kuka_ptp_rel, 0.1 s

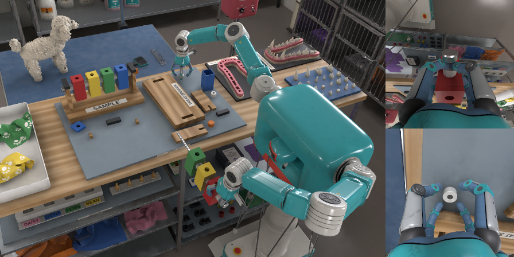R joints 83 119 -120 69 -57 66 72, 182 -790 34, 0 -1 -100, 47 88 -1, 44, tips 0 -28 123, 31 0 123, 0 29 123, -30 0 123. L joints 111 49 -94 106 -66 59 124, 425 57 124, 3 -27 -96, 64 74 -19, 36, tips 0 10 121, 10 0 123, 0 -40 122, -40 0 122. Torso joints 391. Base. Camera 949 737 1256, -36 -63 -69, -89 44 6

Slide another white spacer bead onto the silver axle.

R: PTP_REL {A1 -0.16, A2 -0.08, A3 -0.30, A4 0.20, A5 0.25, A6 -0.48, A7 -0.02}
R: GRIP(41.3)
R: SET_thumb({thumb_x 0.0, thumb_y -1.1, thumb_z -0.1})
R: SET_index({index_x 1.9, index_y 0.0, index_z 0.0})
R: SET_middle({middle_x 0.0, middle_y 1.5, middle_z 0.0})
L: GRIP(21.2)
L: SET_thumb({thumb_x 0.0, thumb_y 0.0, thumb_z 1.0})
L: SET_index({index_x 0.0, index_y 0.0, index_z 1.0})
L: SET_middle({middle_x 0.0, middle_y 0.0, middle_z 1.0})
L: SET_ring({ring_x 0.0, ring_y 0.0, ring_z 1.0})
